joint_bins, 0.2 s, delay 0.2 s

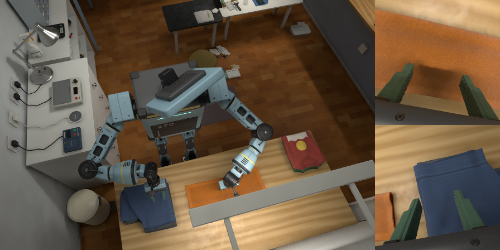R joints 72 47 -85 128 36 -85 82, 424 -175 964, 54 0 -84, 1 -100 0, 49. L joints 71 43 -88 96 68 -76 55, 433 234 844, 0 1 -100, -1 -100 -1, 70. Torso joints 515. Base. Camera 704 -69 2414, -43 10 -90, 23 97 -1

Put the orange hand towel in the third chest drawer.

128 128 128 128 128 128 128 113 124 125 127 121 125 133 126 162 128 128 128 128
